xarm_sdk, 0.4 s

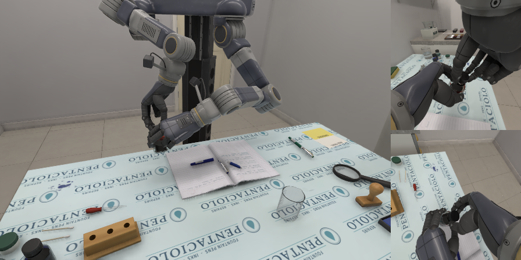R 499 126 180, 27 30 -91, -6 -94 -33, 23, tips 15 27 125, 24 66 126, 6 65 125, -10 43 57, -22 42 51. L 511 139 141, -8 -60 -79, -92 36 -18, 38, tips 15 -21 124, 23 -73 125, 6 -75 125, -10 -43 56, -22 -42 51. Camera 967 453 483, -80 -34 -49, -40 91 2
right.set_servo_cartesian([498.8, 126.2, 180.2, -160.2, -13.5, -8.7])
right.set_gripper_position(206)
right.move_thumb(14.6, 26.9, 124.5)
right.move_index(24.2, 65.6, 125.9)
right.move_middle(6.3, 64.6, 125.3)
right.move_ring(-9.8, 42.9, 56.6)
right.move_little(-22.0, 41.7, 51.1)
left.set_servo_cartesian([510.7, 138.9, 140.7, -167.2, -35.6, -119.0])
left.set_gripper_position(338)
left.move_thumb(15.4, -20.7, 124.2)
left.move_index(23.4, -73.0, 125.3)
left.move_middle(5.7, -74.6, 125.3)
left.move_ring(-10.5, -43.0, 55.8)
left.move_little(-22.0, -41.8, 50.8)

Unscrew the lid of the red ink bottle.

right.set_servo_cartesian([499.0, 126.5, 180.7, -161.3, -15.4, -3.9])
right.set_gripper_position(75)
right.move_thumb(15.6, 34.9, 122.5)
right.move_index(23.2, 61.5, 124.6)
right.move_middle(5.7, 60.3, 124.0)
right.move_ring(-9.9, 42.8, 56.0)
right.move_little(-21.7, 41.7, 51.0)
left.set_servo_cartesian([516.2, 144.9, 123.6, -167.1, -35.6, -119.1])
left.set_gripper_position(206)
left.move_thumb(16.9, -49.9, 115.2)
left.move_index(22.0, -58.8, 122.2)
left.move_middle(5.2, -57.5, 120.1)
left.move_ring(-10.7, -43.3, 55.6)
left.move_little(-21.6, -41.7, 50.8)
